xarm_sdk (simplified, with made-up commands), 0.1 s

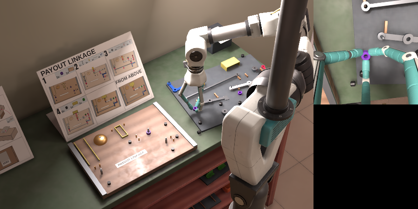R 441 -307 43, 0 0 -100, -82 -57 0, 12, tips 0 -12 199, 11 6 199, -11 7 200. Base. Camera -371 800 1395, 49 -53 -70, -76 -65 -4
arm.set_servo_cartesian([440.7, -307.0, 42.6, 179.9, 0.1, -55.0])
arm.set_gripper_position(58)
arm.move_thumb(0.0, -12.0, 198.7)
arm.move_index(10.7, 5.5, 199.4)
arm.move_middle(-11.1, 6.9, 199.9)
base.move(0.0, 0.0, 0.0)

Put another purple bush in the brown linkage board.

arm.set_servo_cartesian([438.5, -272.6, 89.3, 179.9, 0.2, -49.5])
arm.set_gripper_position(0)
arm.move_thumb(0.0, -2.5, 195.6)
arm.move_index(-3.4, -1.6, 194.0)
arm.move_middle(4.1, -2.2, 194.2)
